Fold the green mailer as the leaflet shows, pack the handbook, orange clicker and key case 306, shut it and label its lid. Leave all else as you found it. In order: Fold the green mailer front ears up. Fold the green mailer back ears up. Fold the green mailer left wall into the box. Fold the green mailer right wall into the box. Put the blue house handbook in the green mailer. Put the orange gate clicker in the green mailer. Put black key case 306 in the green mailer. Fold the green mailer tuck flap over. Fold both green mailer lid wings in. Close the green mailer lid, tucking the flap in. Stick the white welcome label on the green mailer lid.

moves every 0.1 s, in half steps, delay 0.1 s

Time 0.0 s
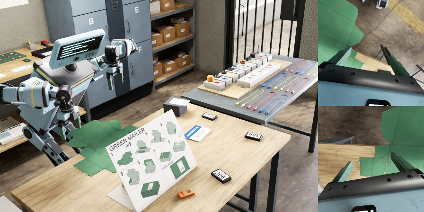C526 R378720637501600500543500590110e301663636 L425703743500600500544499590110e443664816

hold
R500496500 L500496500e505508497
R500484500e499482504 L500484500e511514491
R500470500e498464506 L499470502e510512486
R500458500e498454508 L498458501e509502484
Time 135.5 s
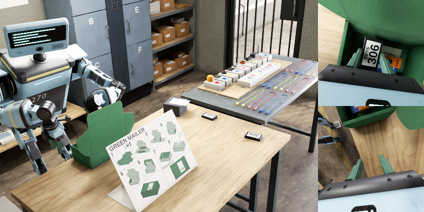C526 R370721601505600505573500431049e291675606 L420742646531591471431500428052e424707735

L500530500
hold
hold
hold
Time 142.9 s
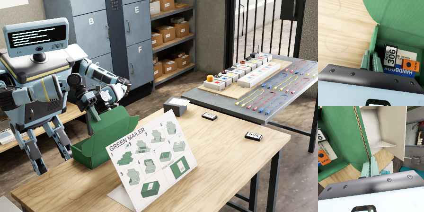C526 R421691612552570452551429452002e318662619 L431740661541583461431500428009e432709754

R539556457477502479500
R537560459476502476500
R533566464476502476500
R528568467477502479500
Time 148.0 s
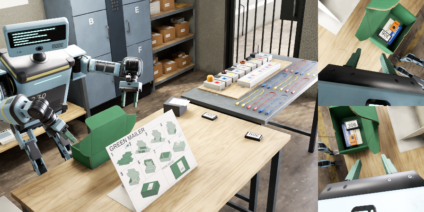C526 R392702593543587525570485430058e297668608 L450704669487589456407504535057e441686762

R515500484512496508500 L520498483496524501500
L526498476496528501500
R503500497501500502500 L531500471496534499500
L530502467496536499500
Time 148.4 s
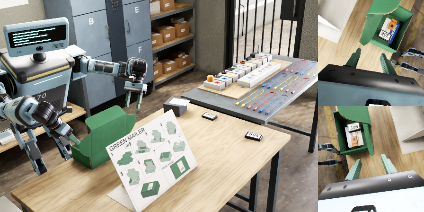C526 R395702590538586534573495432058e310667614 L455703665478588457414504552057e440684754

L527502472496532501500
L517502486
L505500497498504499500
hold
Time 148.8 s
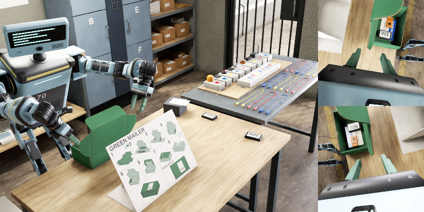C526 R395703590537586534573495432058e312667614 L460704660468586461428505569057e436678742

hold
hold
hold
R498500499 L502502501
hold
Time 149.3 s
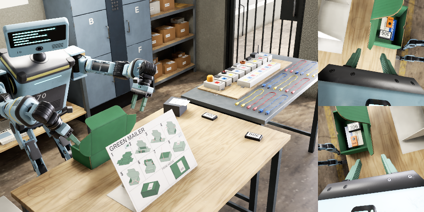C526 R395702590537586534573495432058e312667614 L460704660469586460428505569057e436678742

hold
R513522506 L496522484
R524544511500500500495 L492544471501502498496
R527550514 L490552470
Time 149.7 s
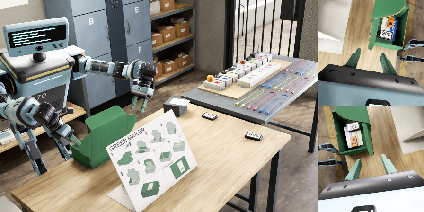C526 R397705591537586534573495432058e312668614 L460707658469586460428505569057e435678741

R523544515500500500490 L488546476500500500490
R515542519 L484542483
R511538520498500499484 L483538487500500500484
R502524515 L485524496
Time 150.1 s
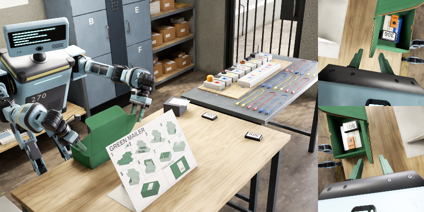C526 R401715594537586534573495432040e315673616 L457717653469587461428505569040e433683738

R495508511500500500483 L486510506500500500483
R489500509 L488500513
R488500511500500500483 L488500511500500500483
R488502511 L489500509
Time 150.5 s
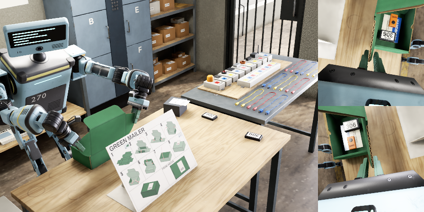C526 R400717597537587533573495432010e311675614 L454719654469587461428506569010e434686741

R488502511 L491502510
L494502507
R497502503502498501500
hold
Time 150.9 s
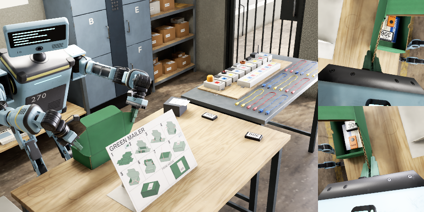C526 R398717599538587533573494432003e307675611 L452719656469587461428505569003e435688744

hold
R496502505502514501500 L495502503500486500500
R493504510502530499500 L490502507499470502500
R490504514502536499500 L487502509499464502500
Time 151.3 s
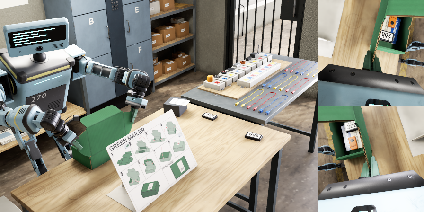C526 R398717599540586530568494427003e305675611 L451719656471586459423505564003e436689746

R490504514502536499500 L487502509499462502500
R492504514504536501500e458488488 L486502506499464502500
R494504515504536499500 L486502506499464502500
R493504517502536499500 L486502504499464502500
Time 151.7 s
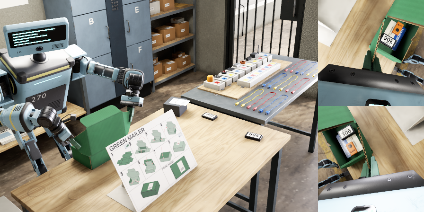C526 R396717602548585519545495411003e294674607 L448719658483586451409505540003e438693755

R496504515502536501500 L484502504499464502500
R496504515504536501500 L485502502499464502500
R497504516504536501500 L485504502499464502500
R497504516502536501500 L485504500499464502500
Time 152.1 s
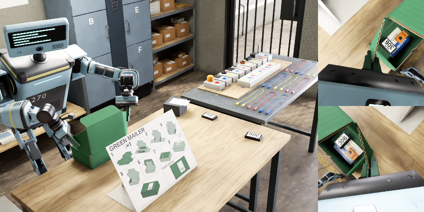C526 R395717605553584506519495402003e288672605 L445719659497585447401505514003e439696761

R500504515502536501500 L484504499499464502500
R502504515502536501500 L484504497501464502500
R502504515502536501500 L484504497501464504500
R504504516502536501500 L485504496501464504500
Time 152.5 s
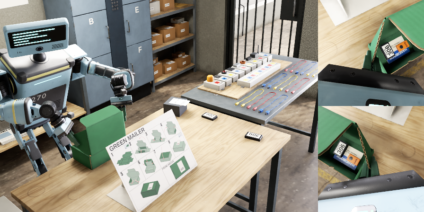C526 R394717609554584493491497400003e287669605 L442719659511584447401504486003e439697761

R504504514502536501500e521482506 L485504496501464502500
R504504514502536501500e527482508 L485504494501464502500
R506502514501536502500e529488508 L485504494501464504500
R507502512501536502500 L486504492501464504500
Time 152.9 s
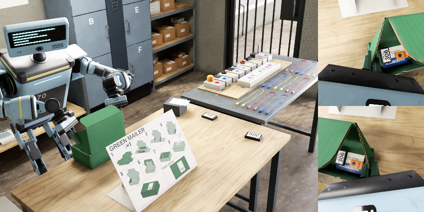C526 R395718612551583479465498406003e291666606 L438719658524583451409503459003e438698757

R509502513501536502500 L486504490501464502500
R509502513502536501500 L486504490499464502500
R509504513500536500500 L486506490499466502500
R506506514497534497500 L486508492494468498500
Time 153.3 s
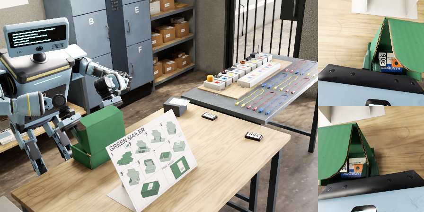C526 R397718615545583467441500419003e298665608 L435719656537583458424501435003e435698750

R502510515492530491500 L485512496490470493500
R498516514486522483500 L485518502485478487500e494516498
R494520513483514480500 L486522506480486482500e502510513
R490522512479506479500 L489524509479494479500e505512524
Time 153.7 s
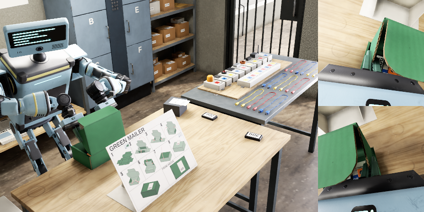C526 R397720619546575452426503433003e303666610 L432721656551574457438498422003e433701746

R489522509476500481500 L491524510481500478500e507510527
R490520505480496484500 L493522509485504481500e507502525
R493518502484496489500 L494518505488504482500e512478516
R493516502486496492500 L494516505492506485500e522434504
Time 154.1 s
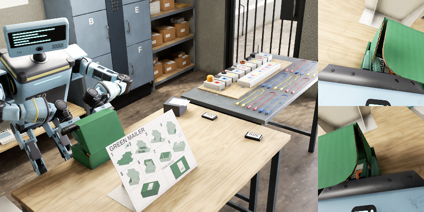C526 R394724621558557442427504432003e302671609 L430725658562557447437496423003e434703752

R494514500485494494500 L493514502492508485500e524398490
R494514500487492494500 L494514505494508486500e514382475
R500514508489492495500e515480506 L493514502495508488500e499374460
R503512511489492495500e547420524 L493514502497508489500e478368440
